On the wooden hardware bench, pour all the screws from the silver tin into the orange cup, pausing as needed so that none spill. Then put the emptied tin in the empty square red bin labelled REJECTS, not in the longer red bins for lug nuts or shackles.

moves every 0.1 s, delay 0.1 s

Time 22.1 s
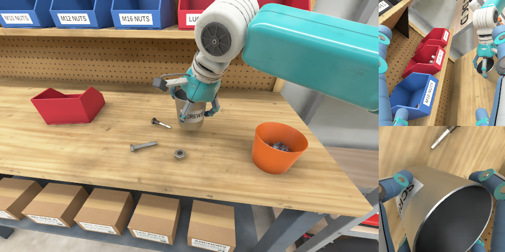C536 R501550339478584550542462583079t500451623i546500623m500544623r454500623e573513273 L428475325597508522522503402126t500573623i573500623m500427623r427500623e382522263

R500509500
R499513500
R499514499
R500513498
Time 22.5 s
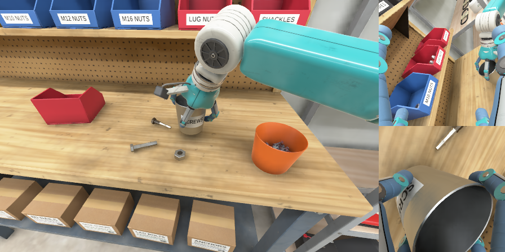C536 R501556339478584550542462583079t500451623i546500623m500544623r454500623e572515271 L428475325597508522522503402126t500573623i573500623m500427623r427500623e382522263

R500508499
R500503499
hold
R500499499
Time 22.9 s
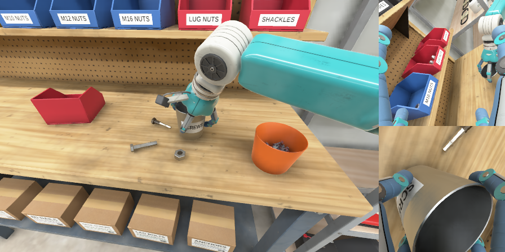C536 R501558339478584549542462583079t500451623i546500623m500544623r454500623e572516271 L428475325597508522522503402126t500573623i573500623m500427623r427500623e382522263

R500499500
hold
Rt500511499i486500498m500486498r516500498 L500499499
Rt500504500i495500500m500495500r505500500 L501500499500500501500
Rt500499500i501500500m500501500r499500500 L504502499500500502500
